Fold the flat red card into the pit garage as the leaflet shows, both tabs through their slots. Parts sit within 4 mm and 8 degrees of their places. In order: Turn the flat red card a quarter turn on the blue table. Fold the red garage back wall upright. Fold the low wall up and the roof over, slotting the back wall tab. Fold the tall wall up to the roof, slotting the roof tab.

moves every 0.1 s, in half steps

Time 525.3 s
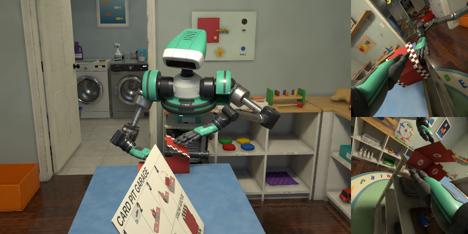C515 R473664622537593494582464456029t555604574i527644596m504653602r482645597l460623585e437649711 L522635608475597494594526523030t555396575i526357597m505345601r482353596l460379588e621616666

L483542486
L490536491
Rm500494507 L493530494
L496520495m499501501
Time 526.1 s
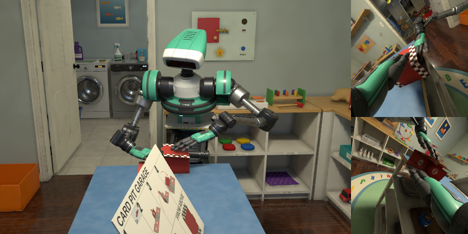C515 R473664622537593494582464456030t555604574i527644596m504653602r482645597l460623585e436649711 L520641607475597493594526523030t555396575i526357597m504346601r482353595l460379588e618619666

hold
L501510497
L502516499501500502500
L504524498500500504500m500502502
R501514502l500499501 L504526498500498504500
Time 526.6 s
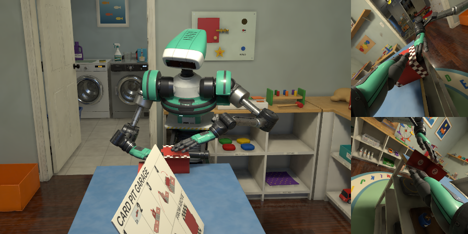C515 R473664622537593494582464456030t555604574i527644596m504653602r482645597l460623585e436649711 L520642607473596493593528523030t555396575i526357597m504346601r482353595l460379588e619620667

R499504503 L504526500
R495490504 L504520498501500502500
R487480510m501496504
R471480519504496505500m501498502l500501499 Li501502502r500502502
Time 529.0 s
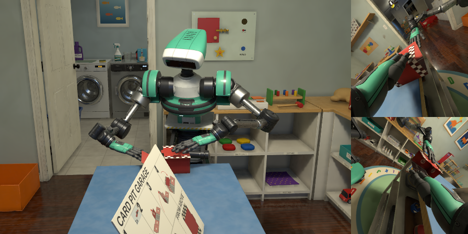C515 R448657619525597496595474483029t555604574i527644596m505653603r482645598l460623585e426637699 L520644607469595492592532523030t555396575i527357597m504346602r482356598l461380588e620621669

R526468450500486500500 Li500503503m501507507r500501502l500498497
R532476454500484500500 Li500503504l499496495
R535482459500486500500e501466462 Lr500502502l499496494
R532492469500488500500m499501498 Li499502503m501506506r500502502l499497496
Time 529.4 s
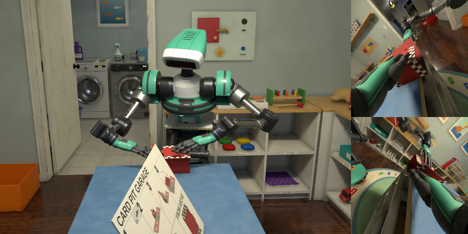C515 R454651611526597498596474493029t555604574i527644596m505653603r482645598l460623585e429630687 L520644607469595492592532523030t555396575i527357598m504346602r482356598l460379588e620621669

R527496477500490500500 Li499501501m502507507
R525500487m498502497 Ll500501501
R518502492500496500500 Lr501501501l500498497
R511504495
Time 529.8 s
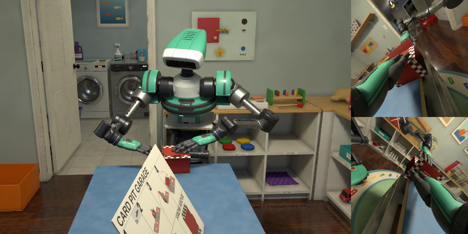C515 R458650608526597499597474498029t555604574i527644596m504653602r482645598l460623585e431627684 L520644607469595492592532523030t555396575i527357597m504346601r482356598l461380589e620621669

hold
R496506495m500502498 Lr500501502
R485506496 Li500501501
R472508495m501501499 Lm502508507
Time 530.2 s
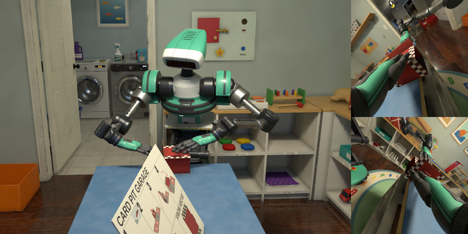C515 R457650608526597499597474498030t555604574i527644596m503655600r482645598l460623585e431627683 L520644607469595492592532523030t555396575i527357597m504346601r482355598l461379588e620621669

R469508494m501499501 Lm502508508
R478508494m501498502 Lr500502502
R489506496 Li499501502
Lm502509509
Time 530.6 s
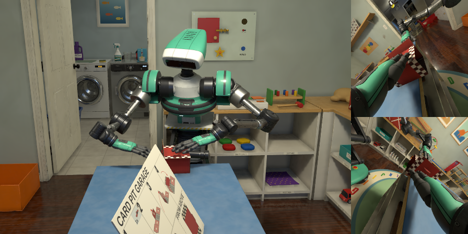C515 R453651608526597499597474498030t555604574i527644596m504653602r482645598l460623585e429625683 L520644607469595492592532523030t555396575i527357597m504346601r482355598l461379588e620621669

Lr500501500
Li500500501r500501501
Li500501502m501509510
Li500503503
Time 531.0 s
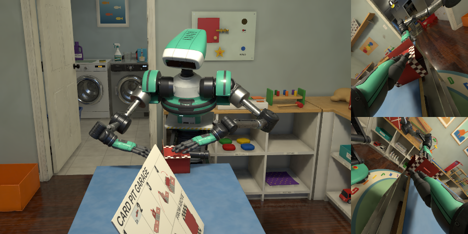C515 R453651608526597499597474498029t555604574i527644596m504653602r482645598l460623585e429625683 L520644607469595492592532523030t555396575i527356597m504346601r482355597l461379588e620621669

R508502494 Li500504505
R519500489500496500500 L504518498i500502502
R528498488
R529498487 Li500502502
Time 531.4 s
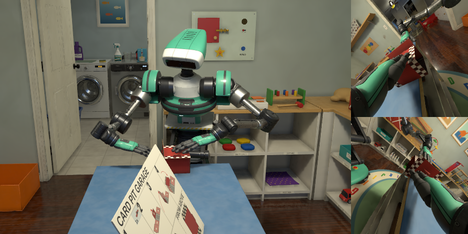C515 R456650607526597500597474500029t555604574i527644596m504653602r482645598l460623585e431625682 L520644607469595492592532523030t555396575i527357597m504346602r482355598l461379588e620621669

R527500491 Li500501500m502509509
R523500492 Li500500499
Li500501500
R508504494 Li500501501r500501501
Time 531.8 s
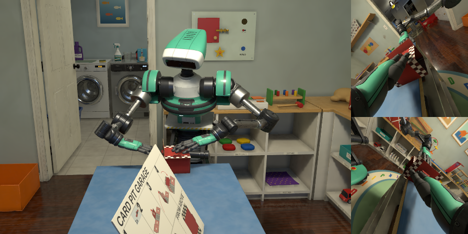C515 R459649606526597500597474500029t555604574i527644596m505652603r482645598l460623585e432625681 L520644607469595491592532523030t555396575i527357596m505346602r482355597l461379588e620621669

Rm499501499 Li500500501m501509509
R505506496501498502500
Li500501502l500501500
Li500501501
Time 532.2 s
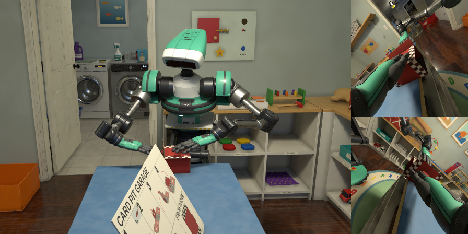C515 R459649606526596500596474501029t555604574i527644596m505652603r482645598l460623585e432625681 L520644607469595491592532523030t555396575i527356597m504346601r482355597l461380588e620621669

R502506495m499502498 Lm501510509l499498497
R491504495 Ll499496495
R480504493m499502498 L503516492m501509509
R469500494 L503516481
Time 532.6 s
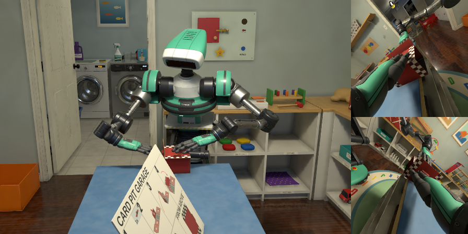C515 R458649606526597500597474501030t555604574i527644596m504653602r482645598l460623585e432624681 L520644607469595491592532523030t555396575i527356596m504347601r482355597l461379588e620621669

R466496493 L506516467i500501501l500501500
R466490493m501500501 L506516447m498511511
R468490492 L507516434m497510511l500498497
R473490492 L506516432r499501501l499496495e463490464
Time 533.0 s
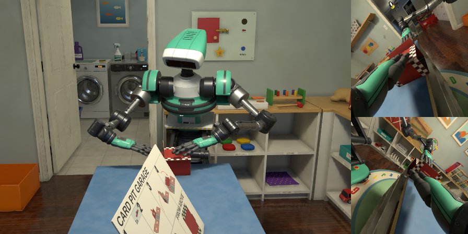C515 R451647606526597500597475501030t555604574i527644596m504654602r482645598l460623585e430621680 L521644599468595492592533522030t555396575i527357597m508347602r483355597l461381590e615622665

R479492492m500500499e476486506 L506516443i499501501m496510510l499496494
R489498494m500501499e480492509 L507516465m495510510l499497496
R496502495m500500499 Lr499501501l500501500
Rm500499501 Lm494510510
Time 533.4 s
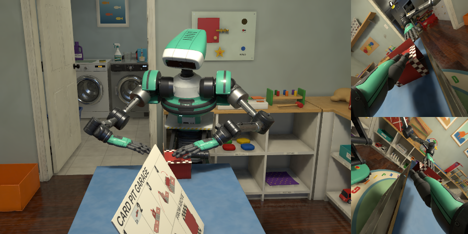C515 R448645605525597500597475501030t555604574i527644596m505655601r482645598l460623585e428618679 L521644592468595492592533522030t555396575i527357597m507347602r482355597l461379588e612621662

Rm500499501 L504518494i500501501m494510510l499498497
Lm493510510l499496495
Ll499496494
Li500501502m493510510
R501506493 Lm493510510l500498497
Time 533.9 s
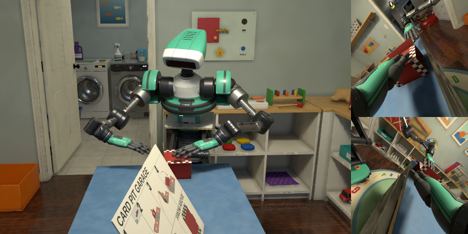C515 R448645605525597500597475501030t555604574i527644596m505654602r482645598l460623585e428618679 L521644592468595492592533521030t555396575i526357597m506347602r482355598l460379587e612621662

Lm493510510r501500501
Li501500500m493510510
Lm493510510
Lr501503503
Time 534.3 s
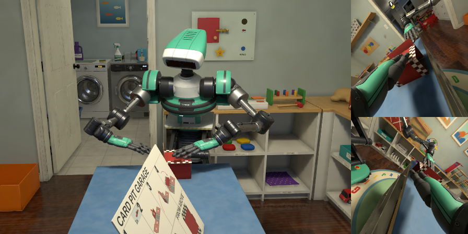C515 R448645605525597500597475501030t555604574i527644596m505654602r482645598l460623585e428618679 L521644592468595492592533521030t555396575i527356597m505346602r482355598l461379588e612621662

L504516494i501500500m493511510r501504504
R494498501500504496500 L504502494r501503503
R483488507501508491500 L504484494i500501501r500500499
R473478514501512487500 L504468498504496494500i500501500
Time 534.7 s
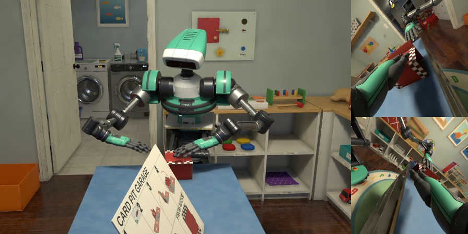C515 R446643606529596499596471497030t555604574i527644596m505653602r482645598l460623585e427619681 L521642592470595492592531522027t555396575i527357597m499353608r483357599l461379588e612620661

R469468520500514485500e455508543 L501456506502494499500m497506505
R469466524499514483500e453506548 L510454524500492504500m502498499r500499499
R469466524498514481500 L528460540498488512500m505493493
R474472520499512483500 L552472556496486517500m506492492
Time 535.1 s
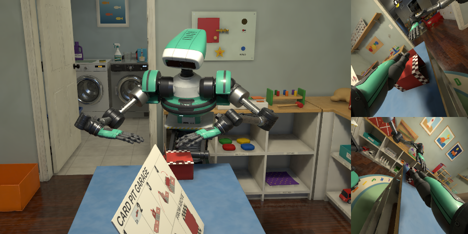C515 R440636611540591494591459489030t555604574i527644596m505653602r482645598l460623585e420620688 L524632598466593489589536528027t555396575i527357597m502352607r482355597l461379588e618617664

R480478515499510487500 L568482567495484519500m504494494
R488486507501508491500 L570488566495484519500
R494496502500504496500 L563492560496486517500
L543496538498490512500
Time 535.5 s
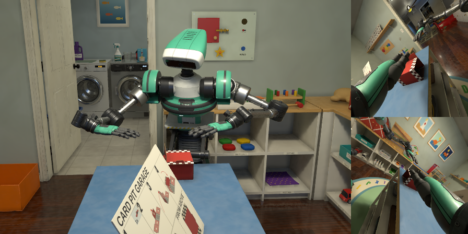C515 R438633613544589492588455485030t555604574i527644596m505653602r482645598l460623585e417622691 L536629611457588480581547535029t555396575i527357597m504347602r482355597l461379588e636611683

L522502515
L506506499501500502500
hold
hold
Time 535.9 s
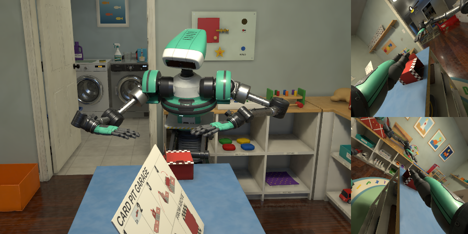C515 R437633613544589492588455485030t555604574i527644596m505653602r482645598l460623585e417622691 L537629612456587480580548536029t555396575i527357597m504347602r482355597l461379588e638608686

hold
L506504498
R502502499 L506504498
L506502499
R502502499
